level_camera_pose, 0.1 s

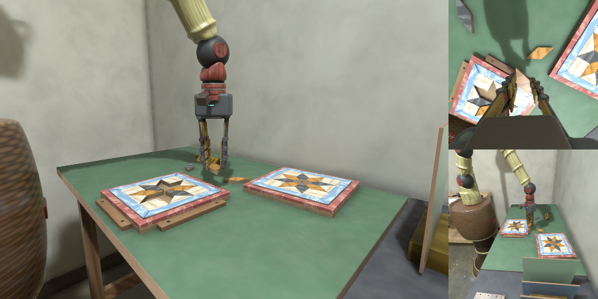R -26 160 618, 1 100 0, 97 0 -23, 31. Camera 1059, 0 20 98, 100 0 0
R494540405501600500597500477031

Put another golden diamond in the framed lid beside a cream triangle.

R484540395500600499599500484027
